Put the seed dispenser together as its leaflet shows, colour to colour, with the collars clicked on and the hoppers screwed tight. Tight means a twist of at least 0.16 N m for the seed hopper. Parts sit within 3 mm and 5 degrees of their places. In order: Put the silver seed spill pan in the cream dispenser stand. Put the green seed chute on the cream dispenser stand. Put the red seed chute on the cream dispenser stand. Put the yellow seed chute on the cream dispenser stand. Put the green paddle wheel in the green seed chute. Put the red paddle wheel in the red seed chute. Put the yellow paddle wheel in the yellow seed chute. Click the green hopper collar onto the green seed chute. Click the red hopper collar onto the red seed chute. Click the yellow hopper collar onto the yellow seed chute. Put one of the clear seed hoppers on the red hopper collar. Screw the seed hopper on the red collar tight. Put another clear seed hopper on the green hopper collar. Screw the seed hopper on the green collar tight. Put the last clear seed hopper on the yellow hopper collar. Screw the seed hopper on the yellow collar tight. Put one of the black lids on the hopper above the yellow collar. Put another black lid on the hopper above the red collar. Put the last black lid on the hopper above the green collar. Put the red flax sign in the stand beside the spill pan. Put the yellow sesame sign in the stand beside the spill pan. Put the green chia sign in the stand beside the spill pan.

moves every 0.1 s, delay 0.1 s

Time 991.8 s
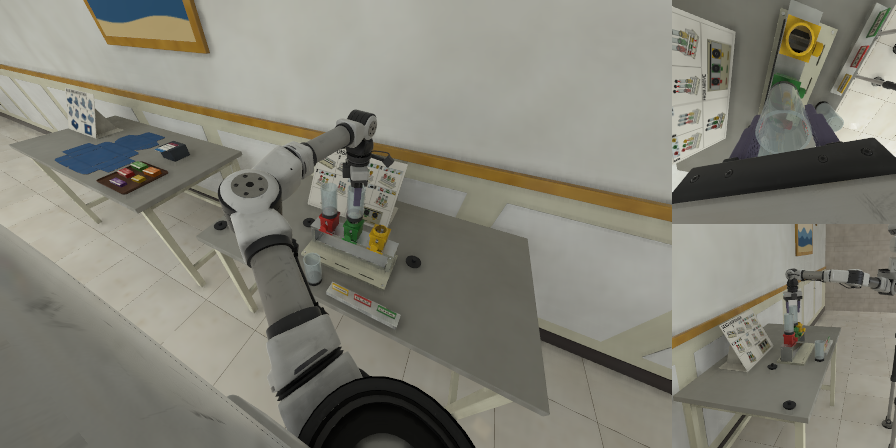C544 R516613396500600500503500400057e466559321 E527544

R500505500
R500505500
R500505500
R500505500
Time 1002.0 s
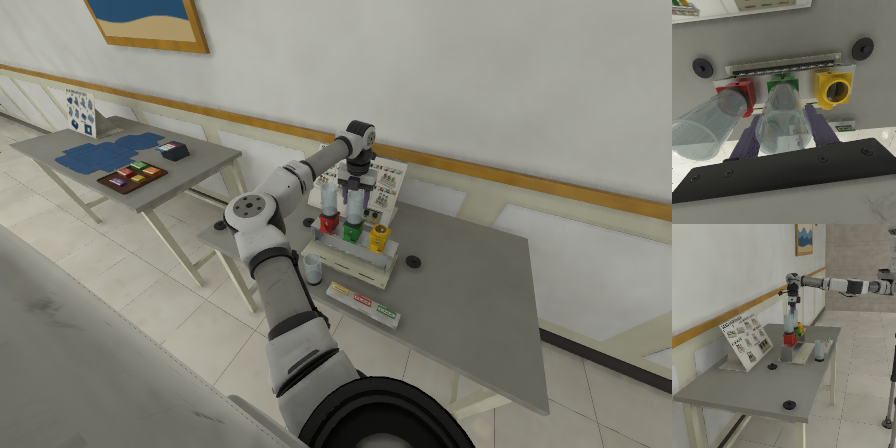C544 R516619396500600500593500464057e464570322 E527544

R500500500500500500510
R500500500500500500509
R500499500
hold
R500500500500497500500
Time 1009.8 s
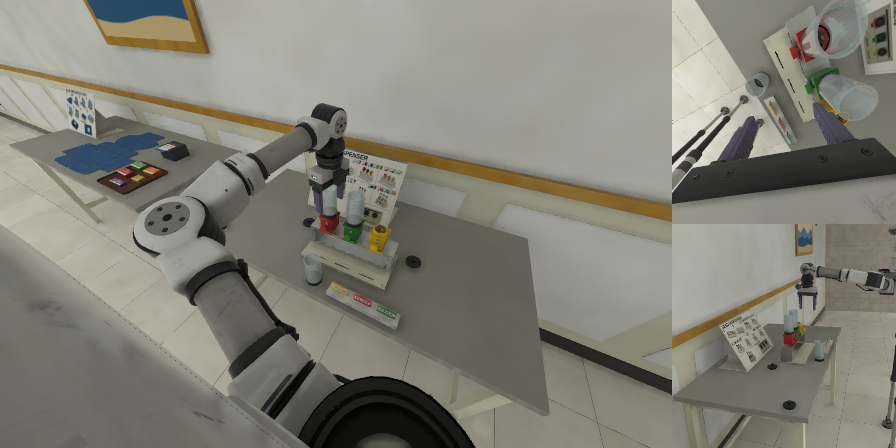C544 R495606377499600500561500579078e444560305 E527544

R478534481500466500500
R480536482500465500500
R482537484500465500500
R485539486499465500500
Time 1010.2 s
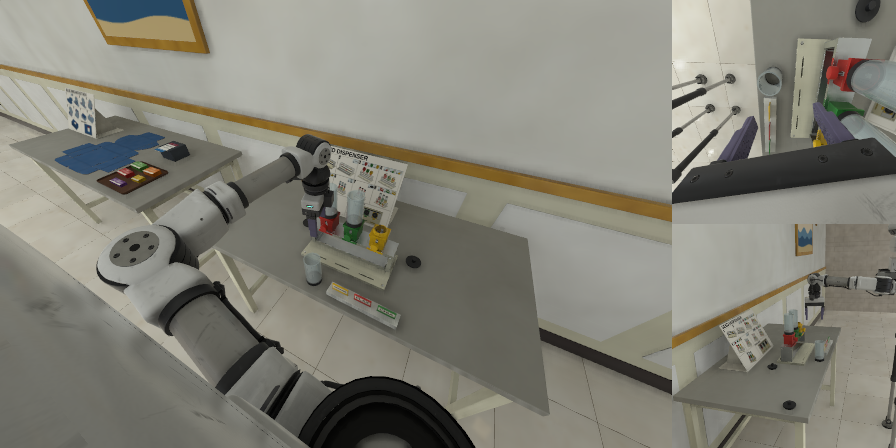C544 R486620370499600500516500599078e435566296 E527544

R487540488499465499500
R490542490500465500500
R492541492500467500500
R496534495500473500500
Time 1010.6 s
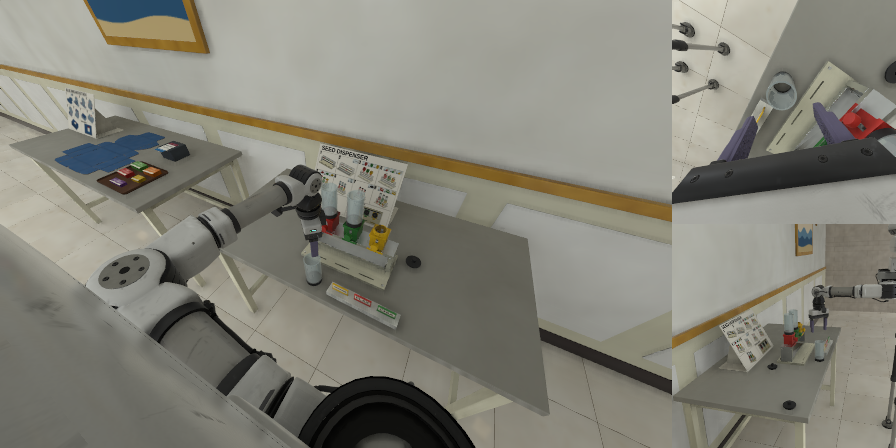C544 R481637365499600499468501595078e431573290 E527544

R498525498500481500500
R500513499500490500500
R500504500
R500500500
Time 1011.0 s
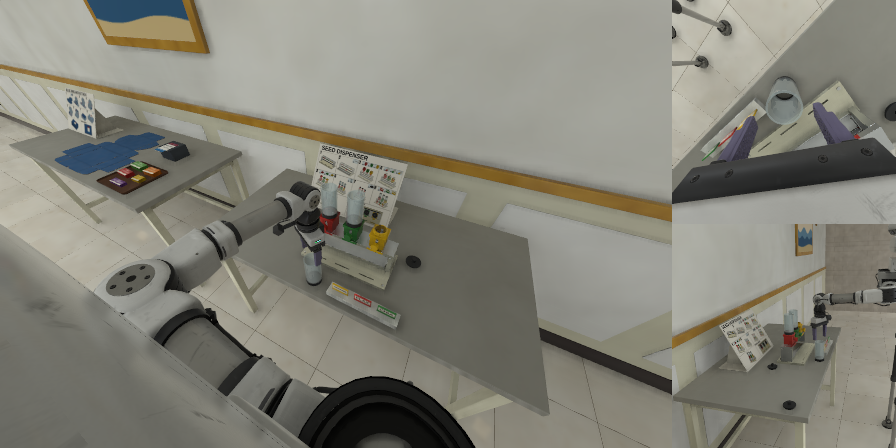C544 R480646364500600499446501584078e430578289 E527544

hold
R500502500
R500514500501500500500
R500527500
R501535500
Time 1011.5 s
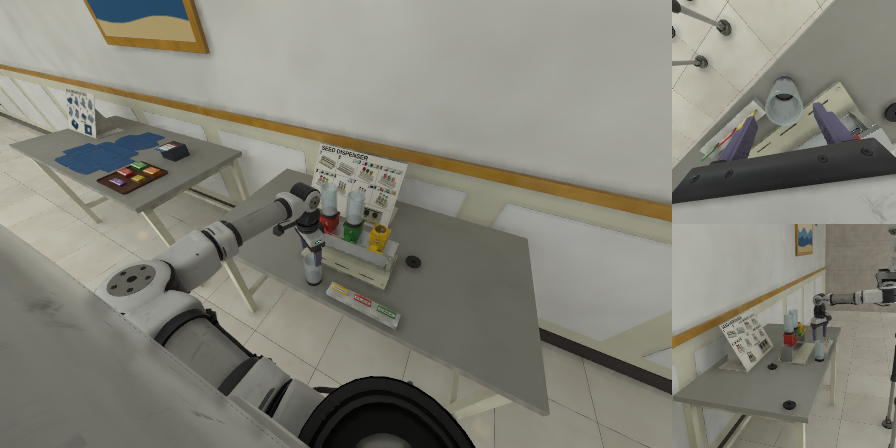C544 R480648364500600499446500584078e430579290 E527544

R501534500
R500524500e501517500
R499512500e500510499
R500504500
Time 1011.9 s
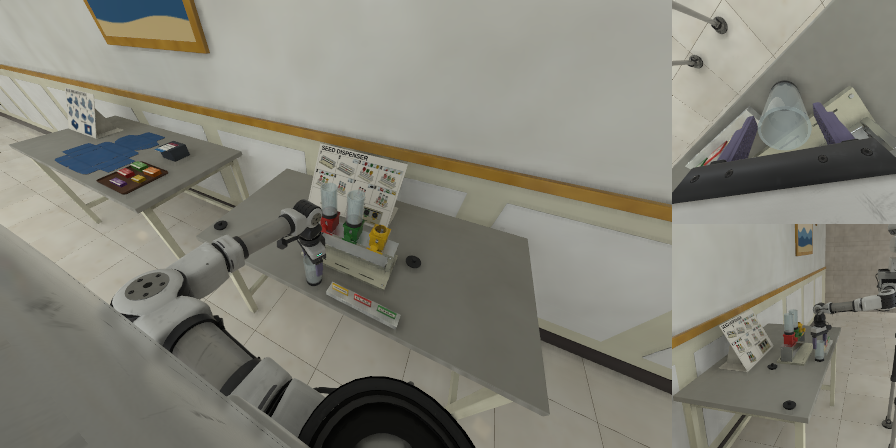C544 R480661364500600500446500584078e430586290 E527544

hold
hold
R500500500500500500470
hold
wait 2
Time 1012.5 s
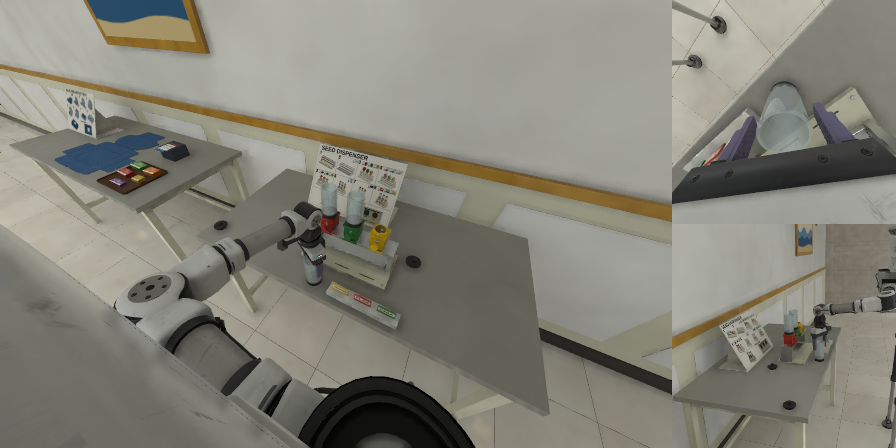C544 R480662364500600500446500584078e430586290 E527544

hold
hold
hold
hold
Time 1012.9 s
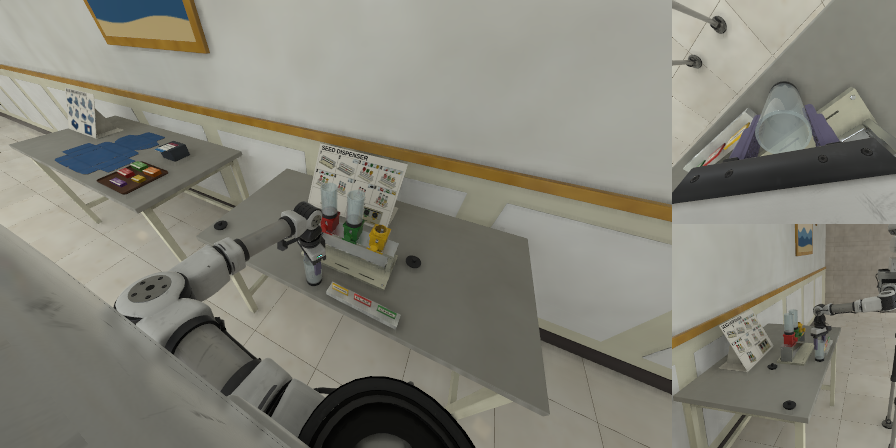C544 R480662364500600500446500584057e430586290 E527544

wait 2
R500491500500495500500
R502481500500488500500
R507470501501479500500
R512465502500471500500
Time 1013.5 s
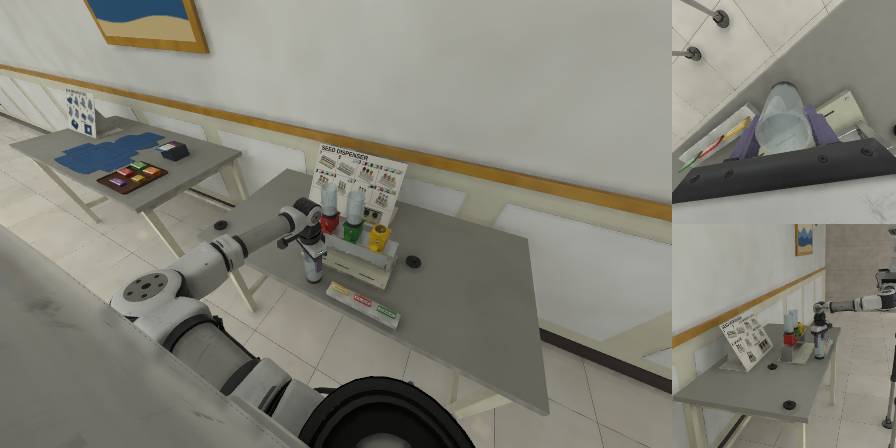C544 R481657364500600500437500578057e430585290 E527544

R517463503500467500500
R520464503500466500500
R522465503500466500500
R523466503500466500500
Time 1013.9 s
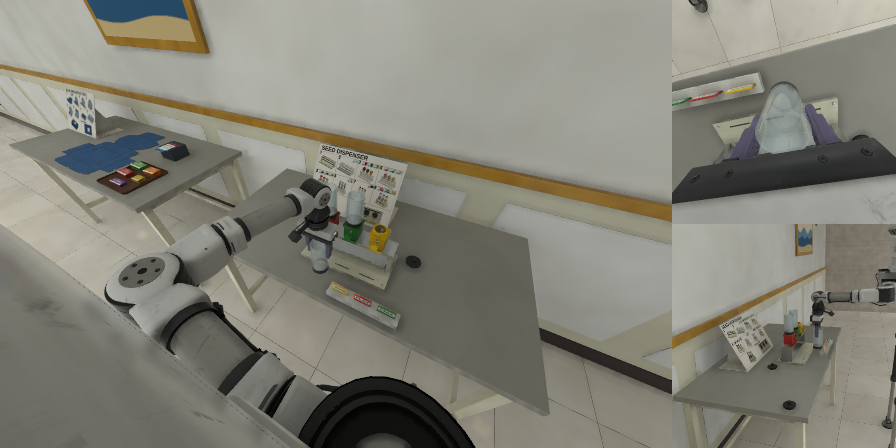C544 R488642365500600501409500541057e432578293 E527544

R525468504500466500500
R527470504500466500500
R528471505500466500500
R528472506500465500500
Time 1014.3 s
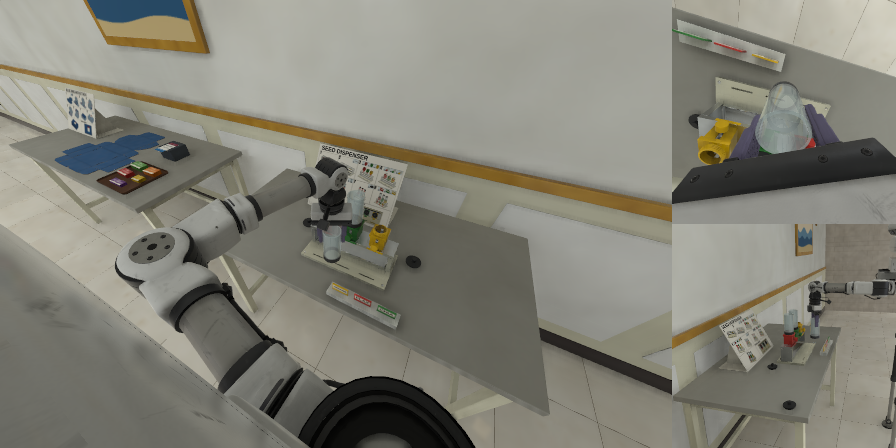C544 R498629367500600500400500494057e437570298 E527544

R530473508500465500500
R531474509500466500500
R532476510500466500500e523486519
R532477511500466499500
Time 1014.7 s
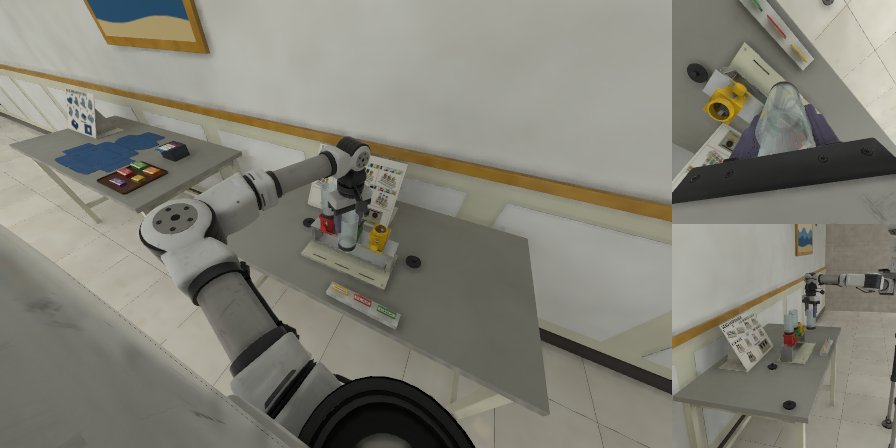C544 R511618370499600500415499448057e445562306 E527544

R532479513500466499500
R532481515500466500500
R533483517500466501500
R533486518500466500500
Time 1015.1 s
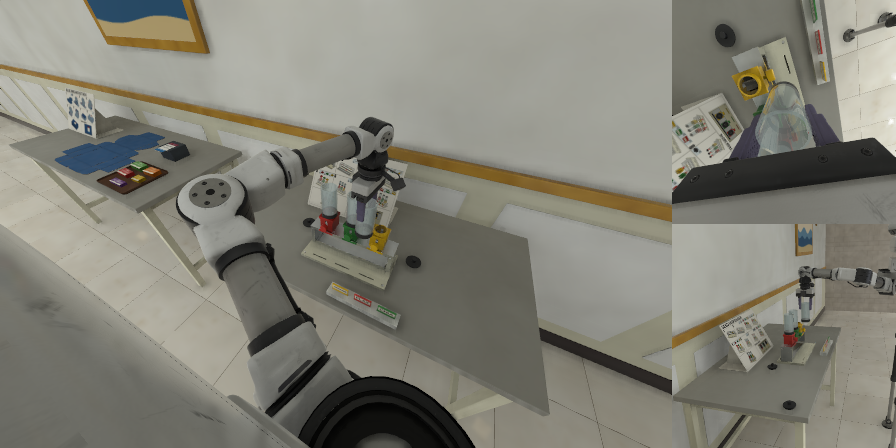C544 R524610376500600500449500414057e455557313 E527544

R533491520501466500500
R531499520501467500500
R521508514501475500500
R510515507500485500500
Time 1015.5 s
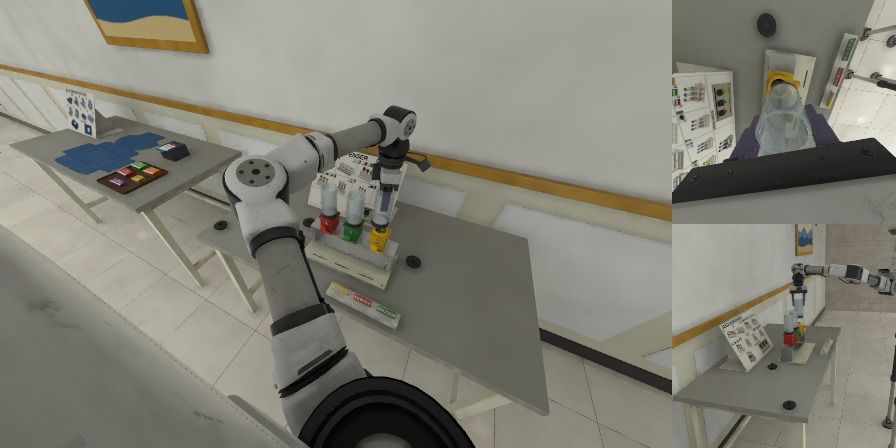C544 R537607383500600500494500400057e469553321 E527544

R502512502500493500500
hold
hold
hold
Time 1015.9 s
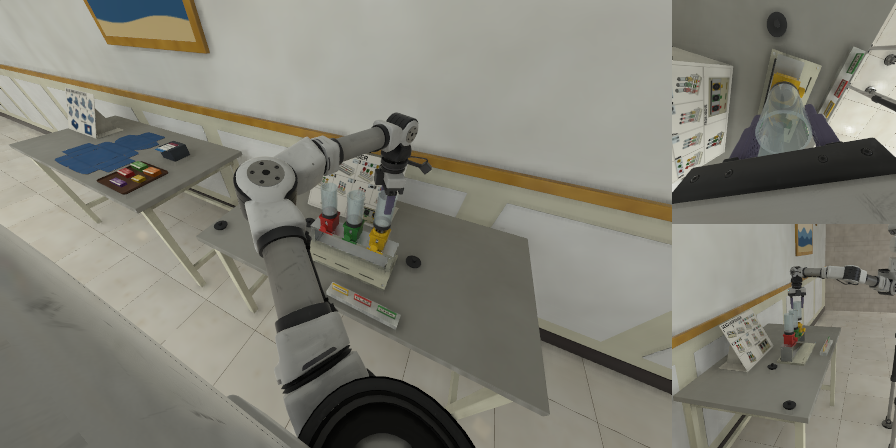C544 R538611384500600500503500400057e472554323 E527544

R500501500
R500503500501500499500
R500505500
R499505500
R500505500
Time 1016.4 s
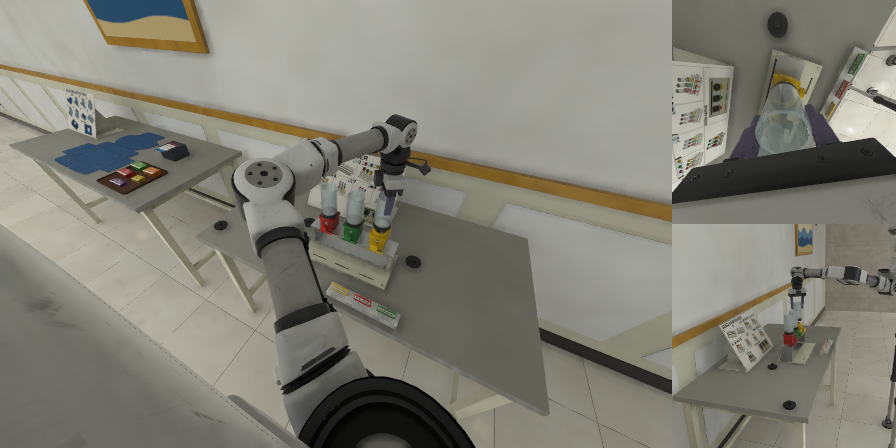C544 R538613384500600501503501400057e471555322 E527544

R500505500
R500505500
R500505500
R500505500
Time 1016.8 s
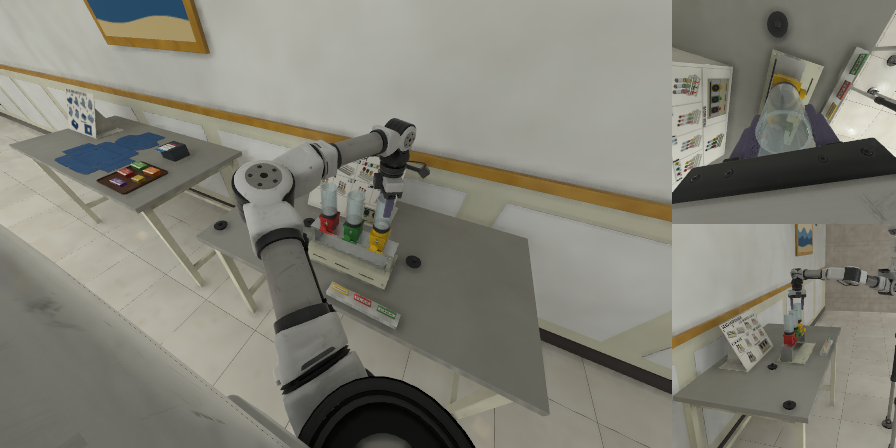C544 R538615384501600501503501400057e471556322 E527544

R500505500
R500505500
R500505500
R500505500
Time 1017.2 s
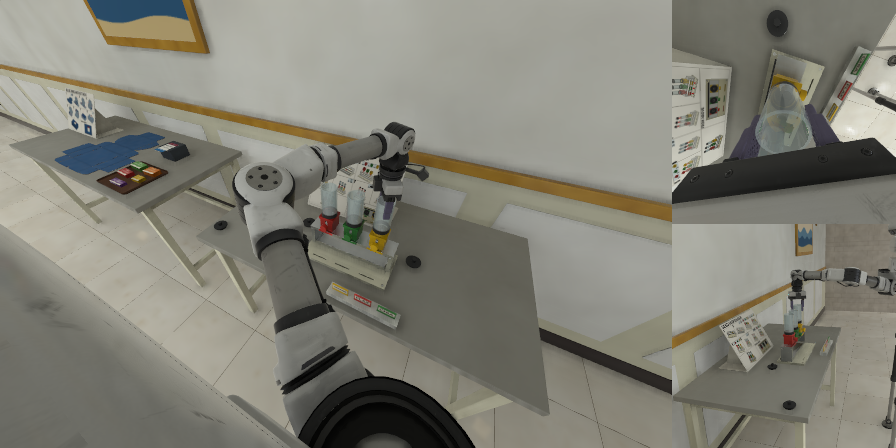C544 R538617384501600501503501400057e471557323 E527544

R500505500
R500504500
R500500500
hold
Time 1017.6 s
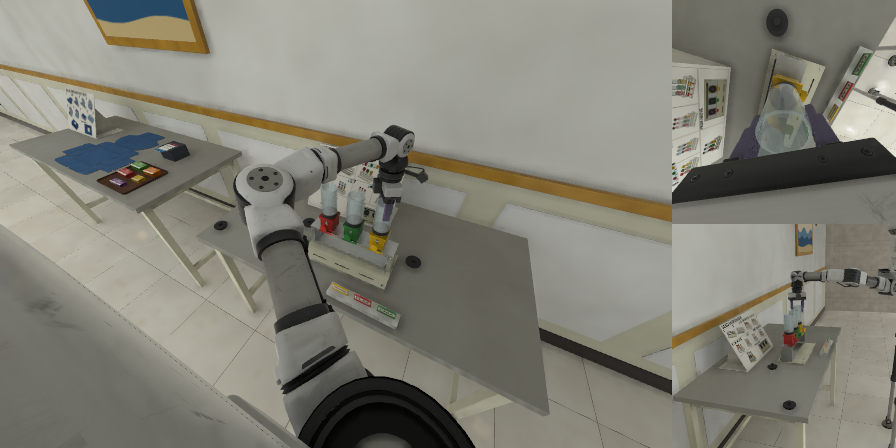C544 R538618385500600501503501400057e471557323 E527544

hold
hold
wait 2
R500501500500521500500
R500501500500543500500
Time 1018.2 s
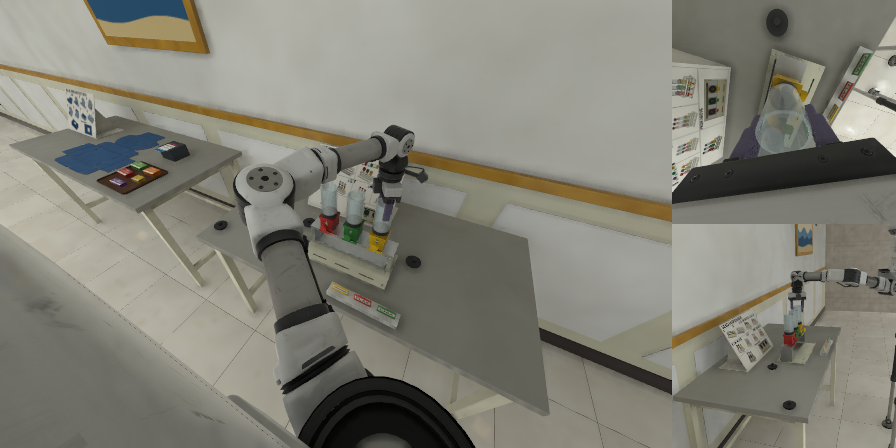C544 R538618384500600501503501400057e471557323 E527544

R500501501500554500500
R500501501500555500500
R500501500500555500500
R500501500500555500500
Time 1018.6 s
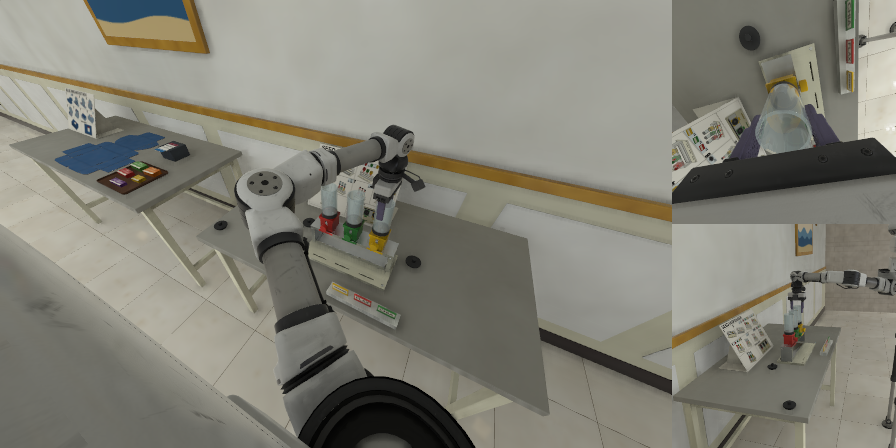C544 R538618385501600500440501420057e470560324 E527544

R500501500500555500500
R500501500500555500500
R500501500500555500500
R500501500500555500500
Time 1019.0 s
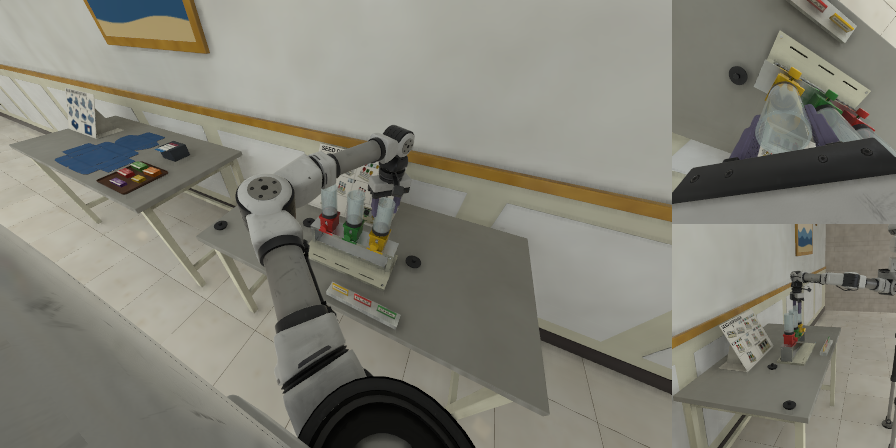C544 R538619385501600500401501485057e470563324 E527544

R500501500500555500500
R500501500500555501500
R500501500500555501500
R500501500500555501500
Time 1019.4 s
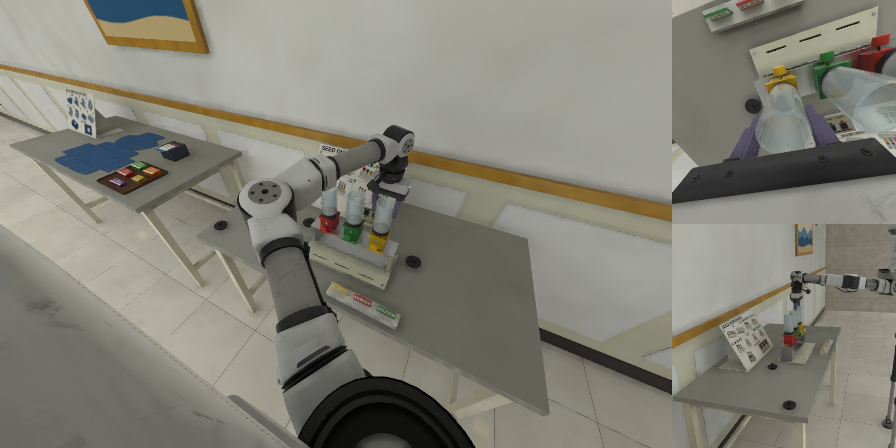C544 R539619385500600500419500559057e470565325 E527544

R500501500500555500500
R500501500500555500500
R499501500500555500500
R500501500500555501500e500508501
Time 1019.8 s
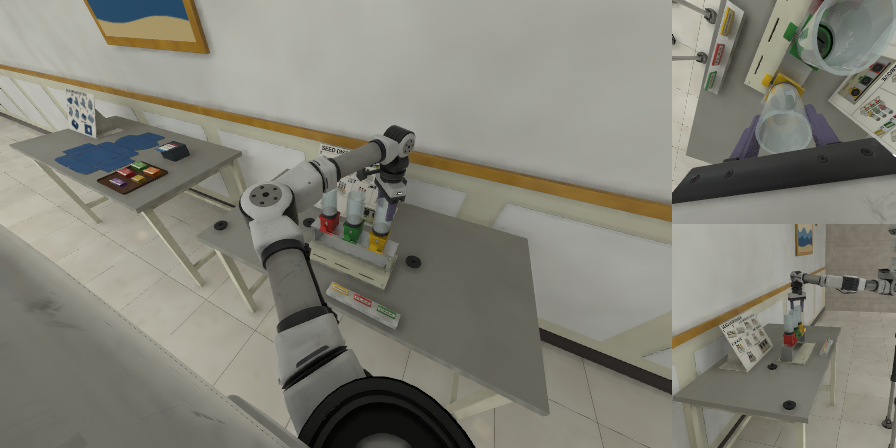C544 R539619384500600500484500599057e470567325 E527544

R500501500500555501500
R500501500500555500500
R499501500500555500500
R499501500500555500500
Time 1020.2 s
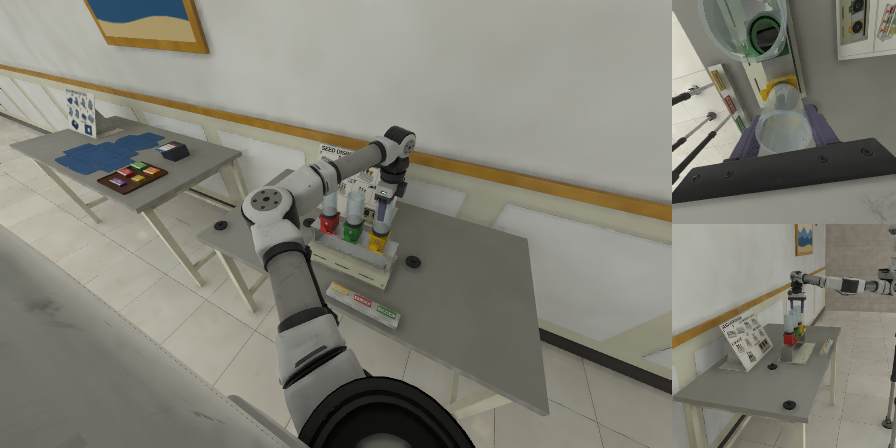C544 R539619384500600500558500581057e470570325 E527544

R499501501500555500500
R500501501500555500500
R500501500501555500500
R500501500501554500500
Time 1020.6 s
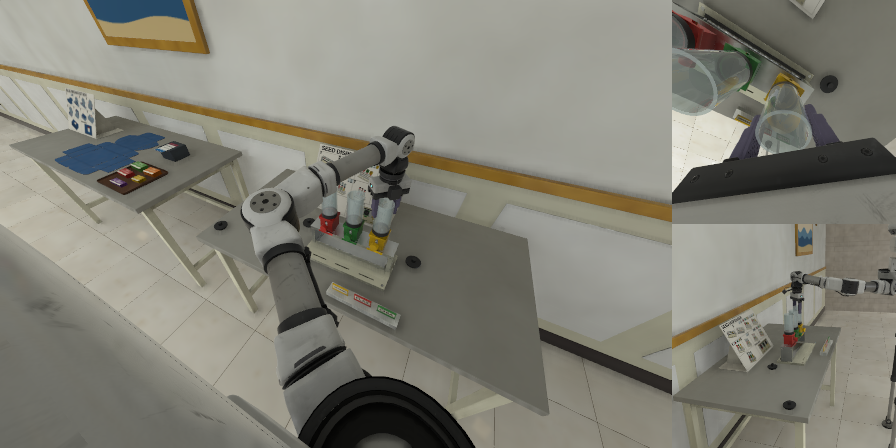C544 R538619384500600500599500517057e470571325 E527544

R500501501501548500500
R500501501500538500500
R500501501500522500500
R500501500501509500500
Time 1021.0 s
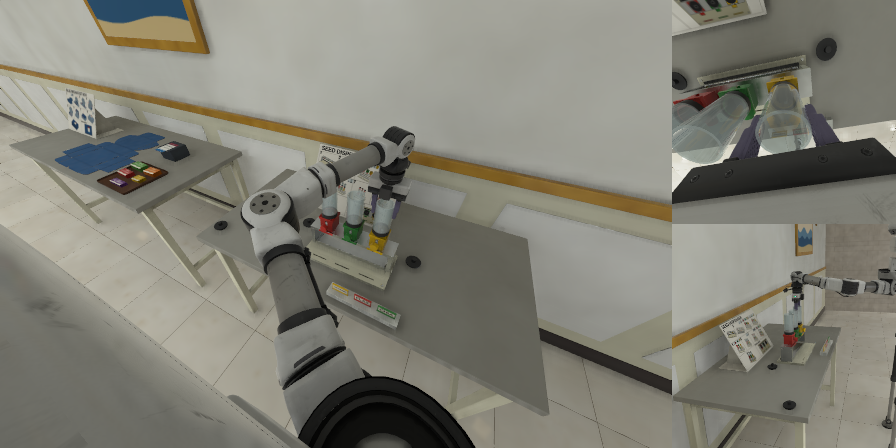C544 R538619384500600500588500452057e470572325 E527544

hold
hold
R500501501500499500510
R500501501500500500509
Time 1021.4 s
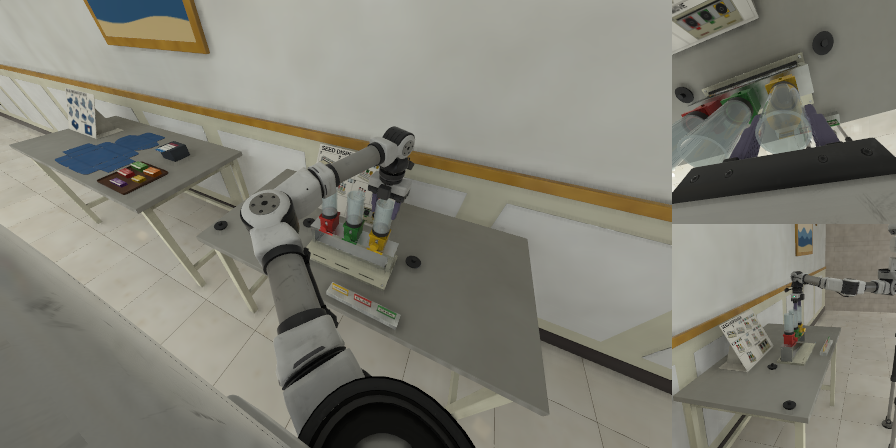C544 R538619384500600501583500445057e470572325 E527544

hold
R500500500
R500500500
hold
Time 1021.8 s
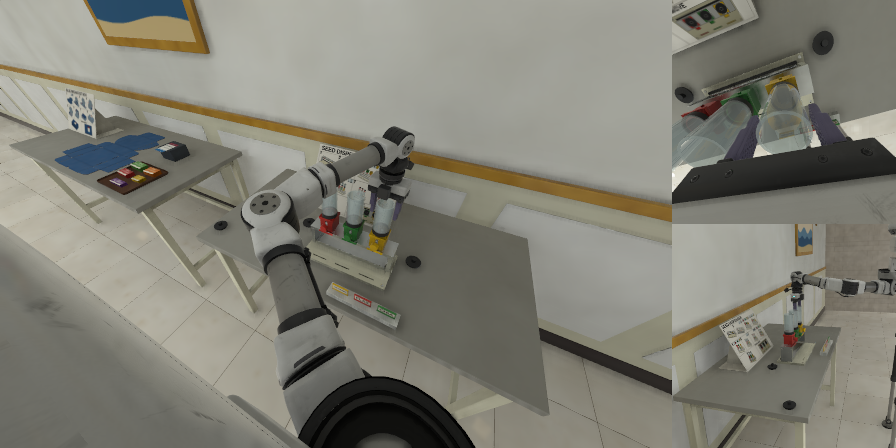C544 R538619384500600500583500445067e470572325 E527544

R500500500500496500500
R500500500500477500500
R501500500500456500500
R501500500500444500500
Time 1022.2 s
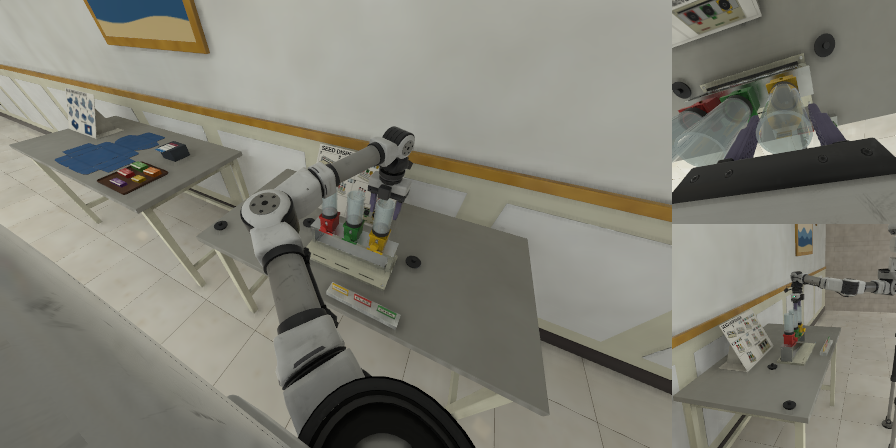C544 R538619384500600500589500455066e470571325 E527544

R501500500500442500500
R500500500500442500500e499500499
R500500500500442500500
R500500500500442500500
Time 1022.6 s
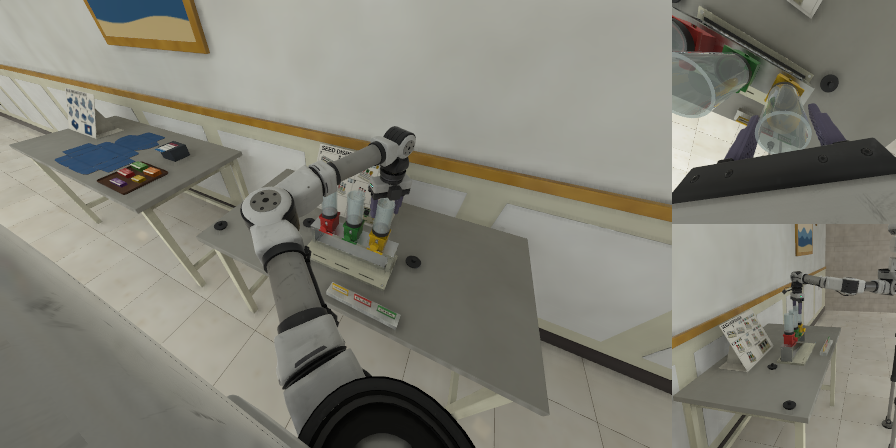C544 R539619384500600500594500533066e470570325 E527544

R500500501500442500500
R500500501500442500500
R500500500500442500500
R500500500500442500500
